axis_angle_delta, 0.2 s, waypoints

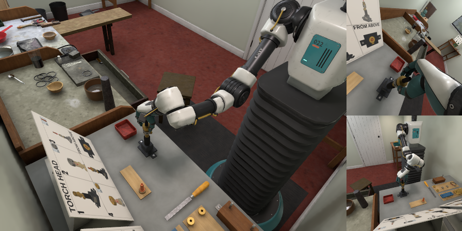R 564 -303 159, 0 1 -100, 13 -99 -1, 27, tips 16 26 124, 23 68 125, 6 68 125, -9 40 61, -21 40 55. Base. Camera 888 204 828, -47 -52 -71, -78 63 6

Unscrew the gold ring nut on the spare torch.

position: -0.1 0.0 0.0; rotation: 0.00 0.00 1.00 48.1; gripper: 1.3; thumb: 0.1 1.3 -0.4; index: -0.1 -0.7 -0.2; middle: 0.0 -0.8 -0.3; ring: -0.1 0.0 -0.4; little: 0.0 0.1 -0.3
base: 0.0 0.1 0.0
